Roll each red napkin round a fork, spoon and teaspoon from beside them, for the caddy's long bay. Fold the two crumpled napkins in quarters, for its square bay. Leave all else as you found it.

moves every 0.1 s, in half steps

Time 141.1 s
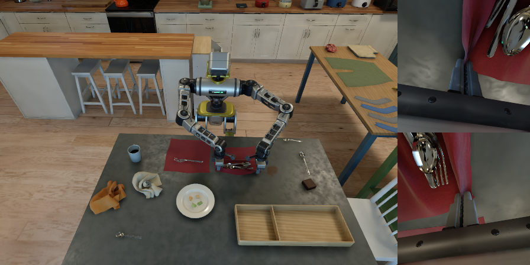C542 R526801488500600500494500400002e471727530 L588801482500600496506504600003e630721538

R498486498492500500500 L500484504494500500500
R500488500490500501500 L500484506492500500500
R500488500490500501500 L500484506492500500500
R500486500490500501500 L500484506492500500500
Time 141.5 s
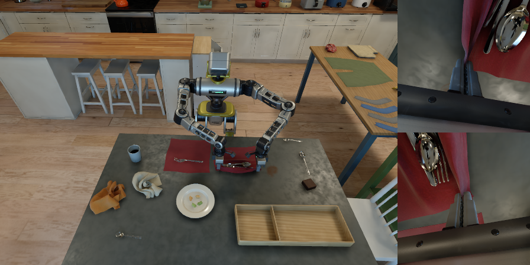C542 R526797488499600493494493400002e468724530 L588797484500600490506510599003e633719541

R500488500490502501500 L500486506492500500500
R500488502488500501500 L502486508490500501500
R500488504488500501500 L502486508490500501500
R498488504488500501500 L500486508490500501500
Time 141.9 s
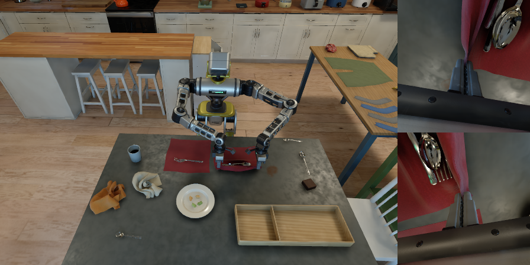C542 R526795489499599484494484401002e465721530 L589794485499599483506517598003e637718544

R498488504490500501500 L500486508490500501500
R500490506490500501500 L500488508490500501500
R500492504490500501500 L500490508490500501500
R500494502492500500500 L500492506492500500500
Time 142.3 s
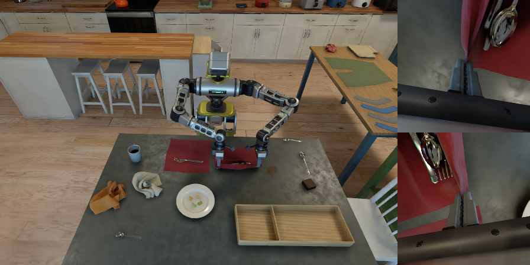C542 R526792490499597476494476403002e463719530 L589791487499597476506524597003e640717547

hold
hold
hold
R500500504498500500500 L500500504498500500500
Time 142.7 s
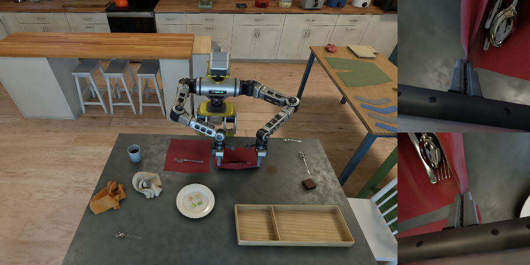C542 R526792490498597475494475403002e463718530 L589790487499597474506526596003e640717548

R498500508494500500500 L500500508494500500500
R499500512490500501500 L503502510492500500500
R499500514488500501500 L503502512490500501500
R499500516488500501500 L503502514488500501500
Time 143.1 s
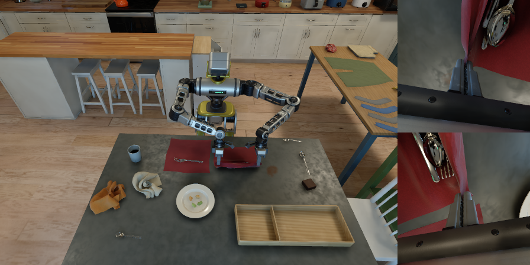C542 R526792492498595468494468405002e462717530 L589790489498595469506531595003e643717551

R499502516488500501500 L501502516488500501500
R499502514488500501500 L501504516488500501500
R499500514488502501500 L503504516488500501500
R499502514488502503500 L503504514488500501500
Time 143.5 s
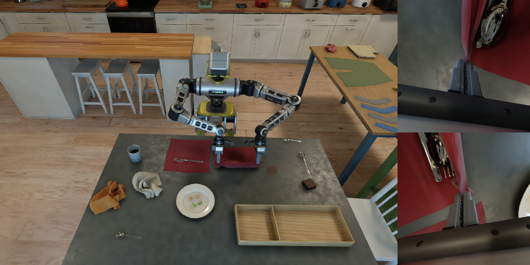C542 R526792496498591460494460409002e461716530 L589791493497592460505540591003e646718556

R501504514488500503500 L501506514488500499500
R501504514490500501500 L501508514490500499500
R501506514490500501500 L501508514490500501500
R501508512490500501500 L501510514490500501500
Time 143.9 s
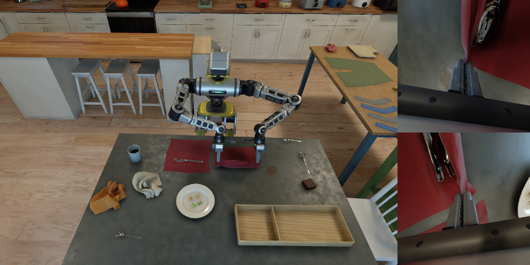C542 R526793499497588452494452412002e462717530 L589792496497588452506548588003e648720559

R501508512490500501500 L503510512490500501500
R501510512490500501500 L501510512490500501500
R501512512490500501500 L501512510490500501500
R501510510492500500500 L501514510490500501500
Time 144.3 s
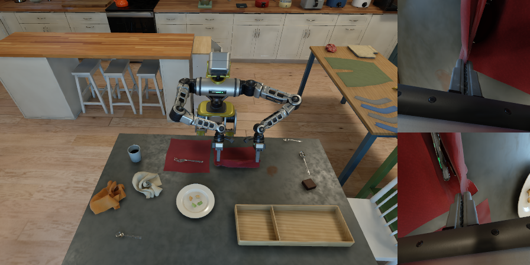C542 R527795501497584445495445416002e463719530 L590795498497584446505554584003e649722562

R500510508492500500500 L501512510492500500500
R498510506494500500500 L500510508494500500500
R498508504496500500500 L500508504496500500500
hold
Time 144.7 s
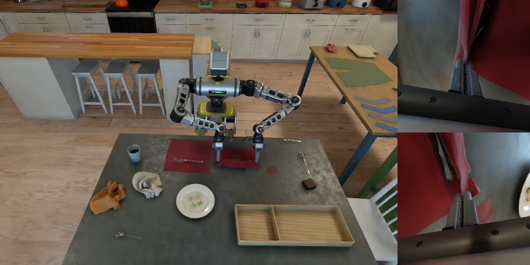C542 R527797503497581442495442419002e464720530 L590797500496581442505558581003e650723563

R500502500
hold
hold
R500502502498500500500 L500502502
R500502504 L500502502498500500500
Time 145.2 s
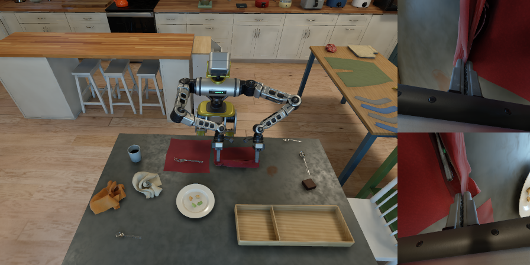C542 R527797503496581441495441419002e464721530 L590797500496581442505558581003e650724563

R500502506498500502500 L500504504496500500500e500498500
R500504508498500502500 L502504506
R501506510496500500500 L500504508496500500500
R501504510 L500506508
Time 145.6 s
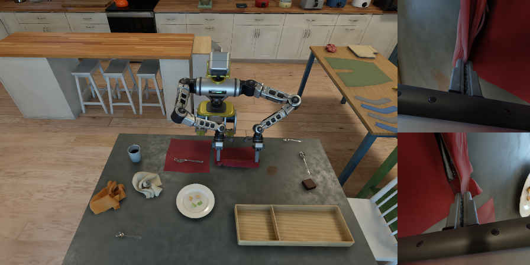C542 R527798504496580440495439421002e465722530 L590798501496580439505561579003e650723564

R500502508498500500500 L500504506498500500500
R500502504498500500500e508498500 L500502504498500500500
Re506498500
hold
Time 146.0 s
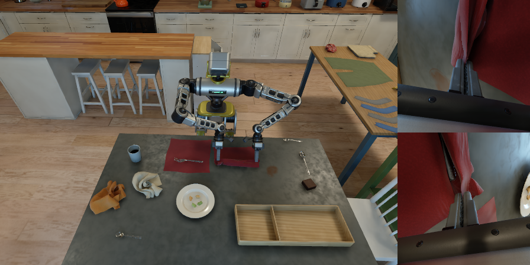C542 R527799505496579438495438421002e466722530 L590799502496579438505562578003e650724564

hold
R498502500500500500516 L502500500500500500515
hold
R500500500
hold
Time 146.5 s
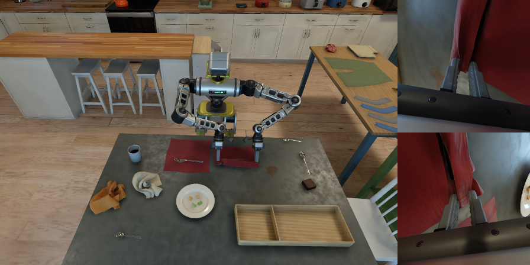C542 R527799506496579438495438421018e466722530 L590799502496579438505562579018e650724565

hold
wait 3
R500498508 L498498508
R501494518 L499496518
R502490528 L502492530
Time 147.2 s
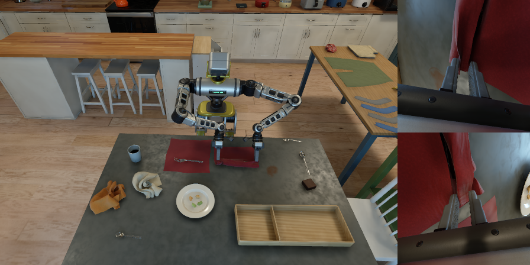C542 R527799507496579438495438421018e466722530 L590798503496579438505562578018e651724566

R502486534 L500488536502500500500
R504482536508498500500 L500482536508500500500
R504480536516500499500 L498480536514500499500
R504480534522500499500 L498480534522500499500
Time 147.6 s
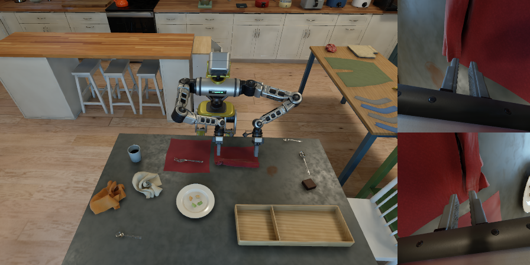C542 R528794515497582443495443418018e466720530 L590795512496582443505557582018e653722570

R506480532526500498500 L498480532526500498500
R506482530528500498500 L496480530528500498500
R508484530528500498500 L494484532530500498500
R508488530528500498500 L492488533530500498500
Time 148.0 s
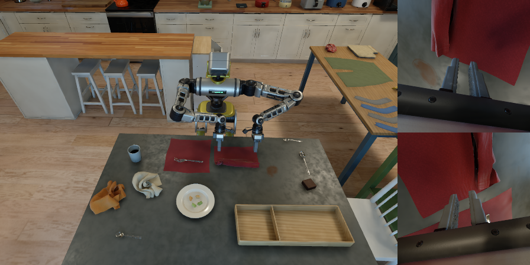C542 R529790522498592461495461408018e463718530 L589790519498592461506539592018e653720570

R508490530528500498500 L492492531528500498500
R510492529530500498500 L490492531528500498500
R512494527530500498500 L488492531528500498500e490486473
R512494527528500498500 L488494527528500498500
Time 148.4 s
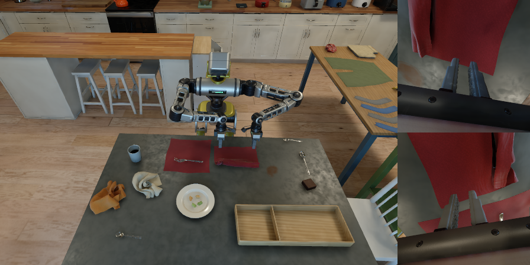C542 R531788528500598482494482402018e462718530 L587788526499598482506518598018e651718566

R512496525526500498500 L488496527528500498500
R509498519522500501500 L489498523524500499500
R507498516516500499500 L493498514516500499500
R504500508508500500500 L496500506508500500500
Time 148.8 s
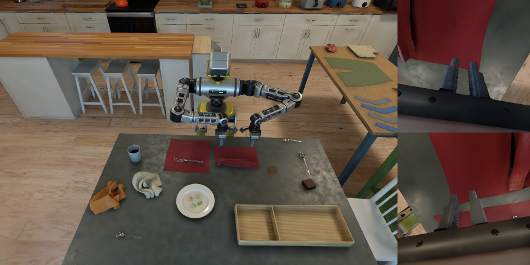C542 R534788533500600499494499400018e462720530 L585788531500600499507501600018e649717560

L498500502
R500500500
hold
R500502500500500500539 L500502500500500500539
R500514502 L500516504
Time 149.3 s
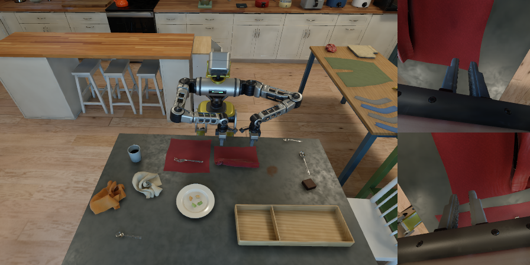C542 R534788533500600500494500400026e462721530 L585788531500600500507500600019e648717560

R502528504 L502528506
R504534506 L502534508498498502500
R504534506 L500534508
R502534506 L500534508
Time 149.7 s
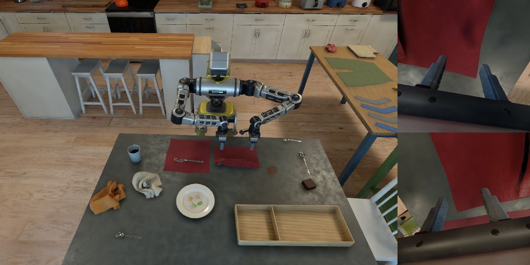C542 R534795534500600500494500400057e464724530 L585795533500600499506501600057e649719560

R502534506 L500532506
R502526502 L500526504
R500518500 L500518502
R500514500 L500514500
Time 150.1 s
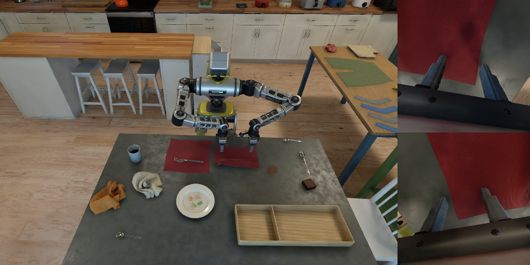C542 R535801535500600500494500400057e465728531 L585801534500600499506501600057e648721560

R502512500e508500500 L500514500
R500508500
hold
L500500500
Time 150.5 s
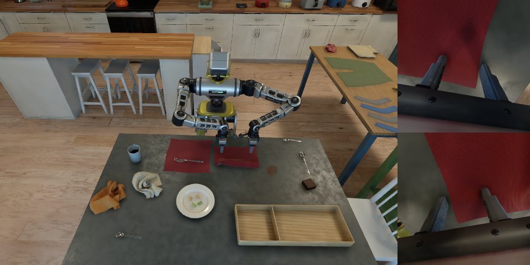C542 R535802535500600500494500400057e465728531 L585802534500600499506501600057e648722559

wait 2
R500502500 L500502500
L500504500
L500506500
R502502500
R502504500
hold
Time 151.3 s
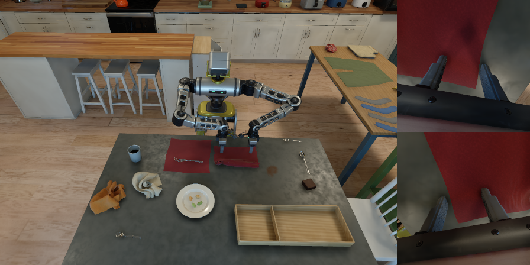C542 R535802535500600499494499400057e465728531 L585803534500600500506500600057e648722559

hold
R500502500500500500497 L502504498500500500497
R500502498
R500502496502500500497 L500504494498500500497
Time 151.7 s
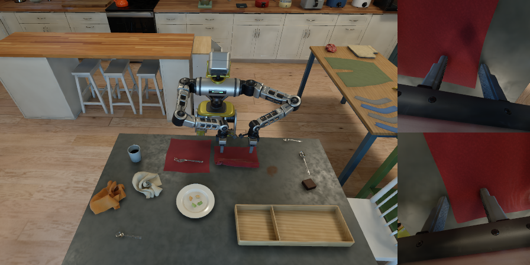C542 R535803535500600499494499400051e465728531 L585803534500600500506500600051e648722559

R500502494 L500504494
R500502494500500500497 L500504492500500500497
R500504494 L502506492
R500504494500500500497 L502504494498500500497
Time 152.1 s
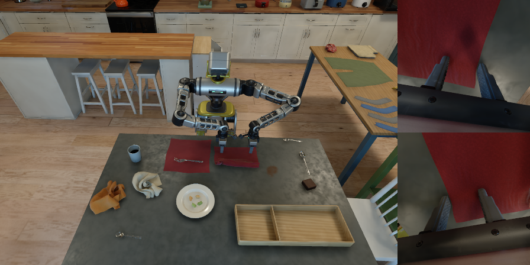C542 R535803533500600499494499400045e465728531 L585803533500600500506500600045e647722558

R500504494 L500504494
R500506494502500500497 L500504494500500502497
R500506494 L500504494
R498506494500500502497 L500504492498500500497
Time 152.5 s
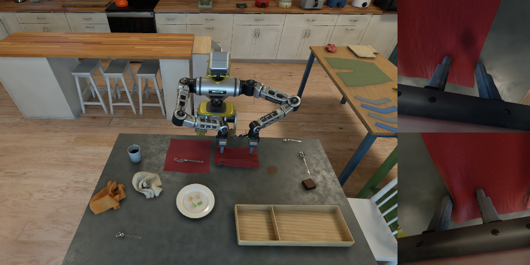C542 R535802532500600499494499400038e465728531 L585803532500600500506500600039e647722558

R498506492 L500504492
R498506494500500500497 L502506492500500500497
R498504494 L502504492
R500504494502500500497 L500504492498500500497
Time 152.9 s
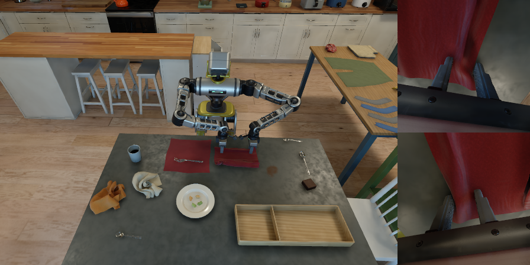C542 R535803531500600499494499400032e465728531 L585803530500600500506500600034e647722557

R500506492 L500504494
R500506494500500500497 L500504494500500500497
R498506494 L500504494
R498504494502500500497 L500504492498500500497
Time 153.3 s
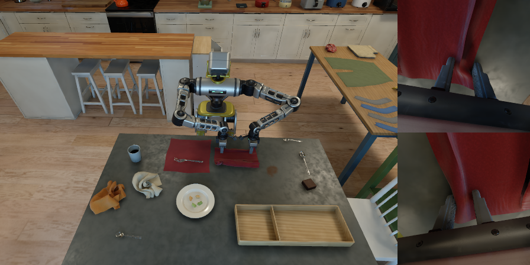C542 R535802530500600499494499400026e465728531 L585803529500600500506500600028e646722557

R500506492 L500504492
R500506494500502500497 L500504494500500502497
R500506494 L500504494
R498506494500500500497 L502504494500500500497
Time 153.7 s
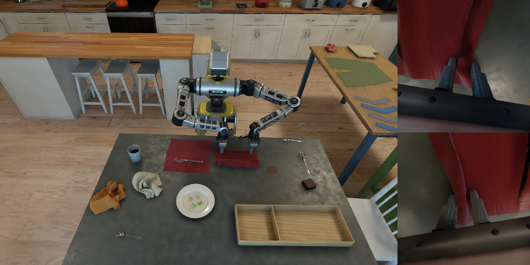C542 R535802530500600499494499400023e465728531 L585803528500600500506500600025e646722557

R498506492 L500504492
R500506494500500502497 L500504492500500500497
R500506494 L500504494
R500506494502500500497 L500504496498500500497
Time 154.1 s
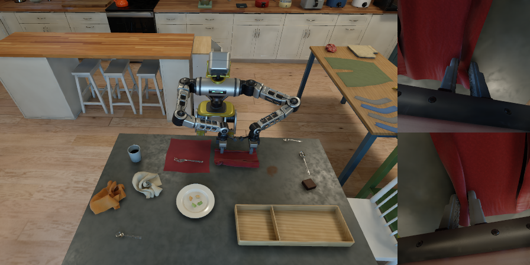C542 R535802528500600499494499400013e466728531 L585803527500600500506500600017e646722556

L500504496
R498506498500500500497 L500504498500500500497
hold
L500504498500500500497
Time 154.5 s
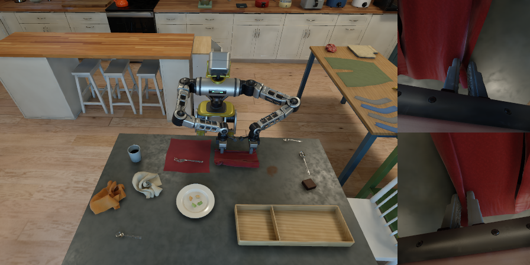C542 R535802528500600499494499400012e465728531 L585803527500600499506501600012e646722556

R498506500500500500497 L500504500500500500496
R498506500500500500497 L500504500500500500497
R498506500502500500497
L500504500500500500497
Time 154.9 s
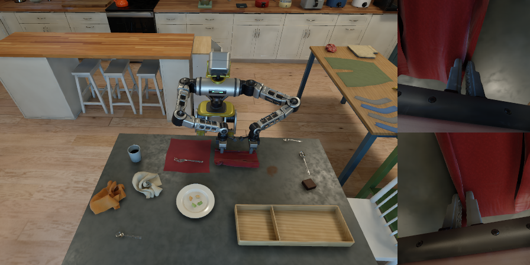C542 R535802528501600499494499400009e465728531 L585803527500600499506501600002e646722556

hold
R498506500500500502500 L502504502502500500497
R498506500500500502497
R498506500500500502505 L502504500500500500500
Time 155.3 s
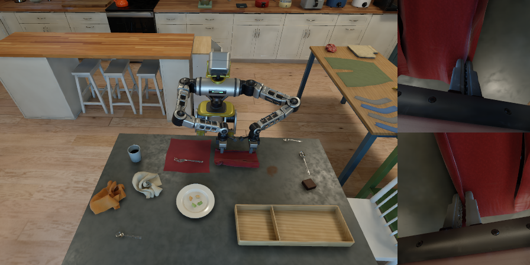C542 R535802528500600499494499400008e465728531 L585803527500600499506501600002e646722556

R498506500500500500505 L502504500500500500505
hold
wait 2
R498504500
R498498500502502502500 L502496500
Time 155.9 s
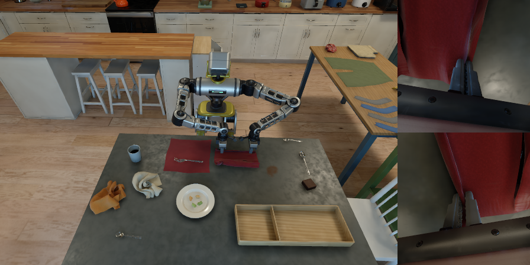C542 R535802528500600499494499400008e465728531 L585802527500600499506501600002e646722556

R498490500 L502488500
R498478496 L500476496
R498470494500500500505 L500468494
R500470492 L499466490
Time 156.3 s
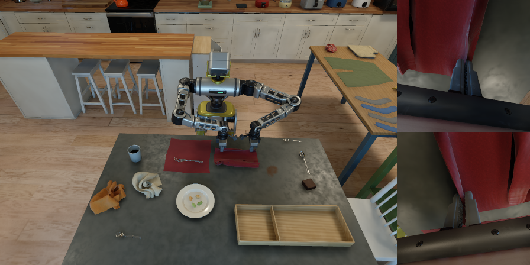C542 R534797527500600500493500400007e465725530 L585797526500600499506501600002e646720557

R499470490 L499466488502500500500
R499470486502500502500 L499468486
R499472484 L499470484502500500500
R499474482504500500500 L499472480504500500500
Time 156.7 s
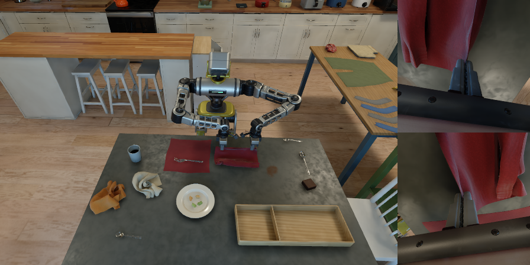C542 R534791524499600502493501400002e464722530 L584790522500600501506499600002e646718556

R499476478504500500505 L499474476
R499480476504500500500 L498478474504500498500
R498482474 L500480472504500498500
R498484472504500500500 L498482470504500500500
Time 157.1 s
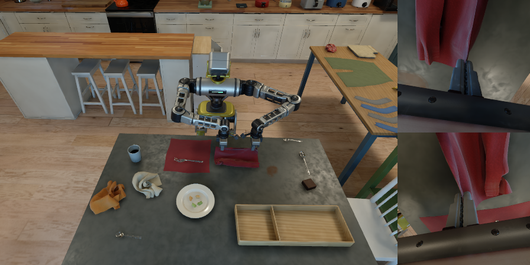C542 R534787519500600504493504400002e464720530 L584785517501600504506496600002e644716553

R498486472504500500500 L498484470504500500500
R498488472504500500500 L498488468504500500500
R498490472504500500500 L498490466504500500500
R498492470504500500500 L500492466504500500500
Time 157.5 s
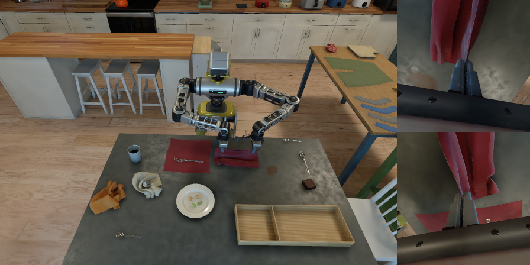C542 R533784513500600507493507400002e465719530 L584782510501600507506493600002e641716548

R498496470504500500500 L500494466504500500500e483492481
R498500470504500500500 L498498466504500500500e483494479
R498504468504500500500 L498504466504500500500e479500477
R498506468504500500500 L500508468504500500500e481504479
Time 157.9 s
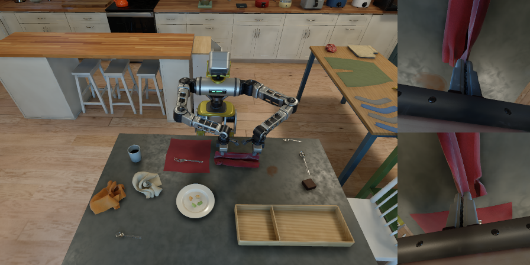C542 R533784505500599511494511401002e468720530 L583782502501599511506489599002e636715544

R498510470504500500500 L498510468504500500500e479506479
R498512470504500500500 L498512468504500500500e477506477
R498514472504500500500 L500516470504500498500e479504479
R498518474504500500500 L498520472504500500500
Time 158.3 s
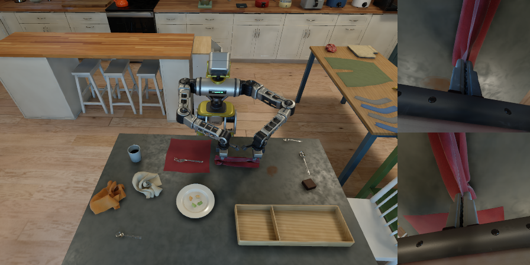C542 R533787499501599515494515401002e472722530 L583785495501599514506486599002e631716539

R499520476504500500500 L498524474504500500500
R499522480504500500500 L499528480
R499524484 L499530484502500500500
R499520488502500500500 L499526488502500500500
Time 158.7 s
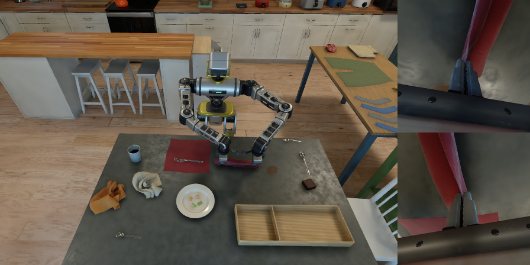C542 R532792495501598517494517402002e476725530 L582791491501599517506483598002e627719536

R500516492 L500518494502500500500
L500510498
hold
hold
hold
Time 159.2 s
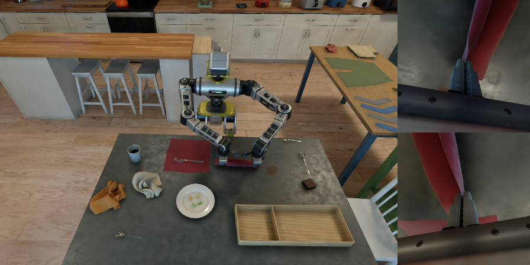C542 R532793494501598518494518402002e478726530 L582793490501598517506483598002e626720535

R500504496 L502502498
R500506494500498500500 L500506494
R500510492 L500510492
R499514490 L499514490
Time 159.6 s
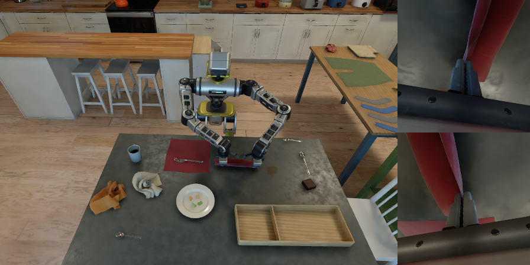C542 R532794493501598518494518402002e479727531 L582794489501598517506483598002e625721534

R502516492 L500516492
R500518494 L500516494
R500518496 L500518496
R502518496 L500518496
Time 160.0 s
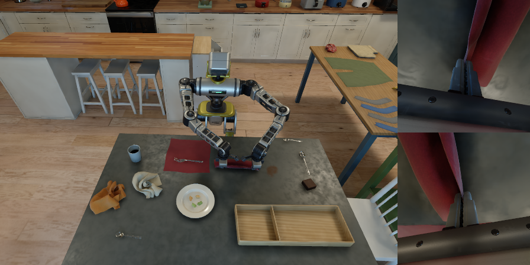C542 R532799491501598518494518402002e481729531 L582799488501598517506483598002e623723533

R502514498 L500514498
R500510500 L500510498
hold
R500502500
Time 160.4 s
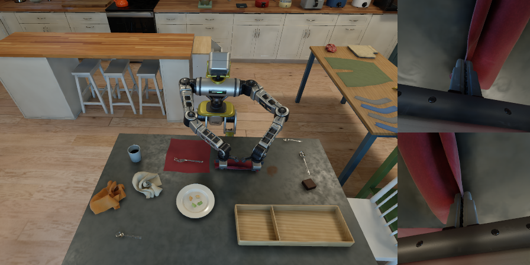C542 R532800491501598518494518402002e482730532 L582800487501599517506483598002e622724533

hold
hold
R500500494496502500524 L500502494496500500524
R499502486490502499500 L499502488492502500500
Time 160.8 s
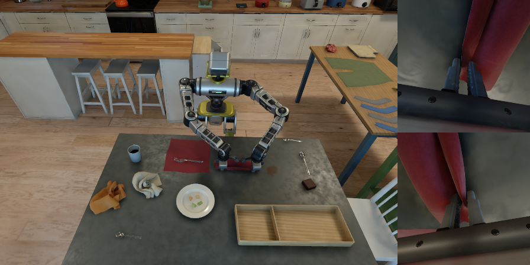C542 R532801490501599516494516401026e482730531 L582801486501599515506485599026e622724533

R497502478486500499500 L499502480488502501500
R496500472484500501500 L496500472486500503500
R500498470484500501500 L498500470486500501500
R500498472484500501500 L498500472486500501500
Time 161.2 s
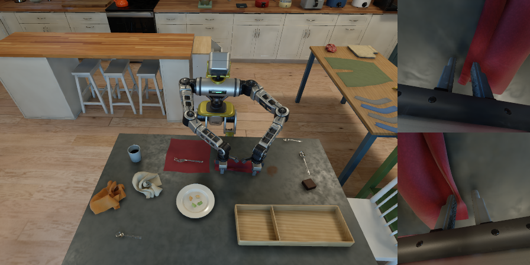C542 R532801484501600504494504400026e481729531 L582801481500600505507495600026e622724533

R498496474484500501500 L498496474486500501500e498490496
R499492476484500501500 L499490476486500501500e504488502
R499484482488500501500 L499482482490500501500
R499478490492500500500 L499478490492500500500
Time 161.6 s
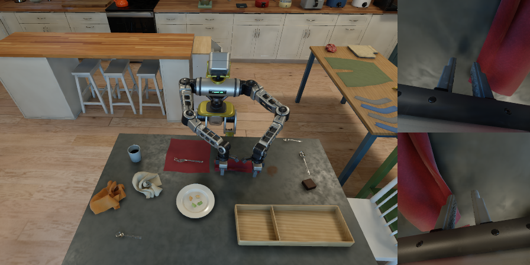C542 R532799480500600494494494400026e480728531 L581799476500600497507503600026e623723533

R500476494 L500476494
R500476496496500500500 L502476496496500500500
R500480498 L500480498
R500486498 L500486498498500500500
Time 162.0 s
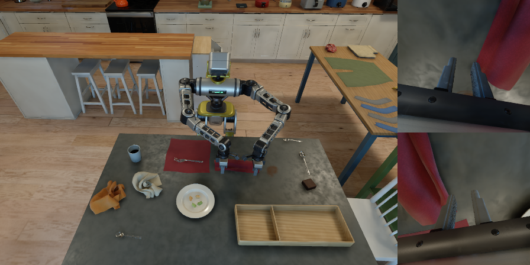C542 R532793479500600491494491401026e478724530 L581793475499600494507506600026e624721534

R500492498 L500492498
R500498500
hold
hold
R496482502 L504490502500498500508
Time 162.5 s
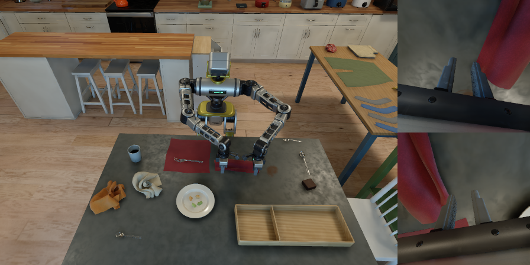C542 R531793479500600491494491401026e478724530 L581793475499600493507507600026e625720534

R488460507 L510476503500496500500
R471444516 L525466509498486504500
R454440527 L541464514496474506500
R440446534 L553468519496468506500
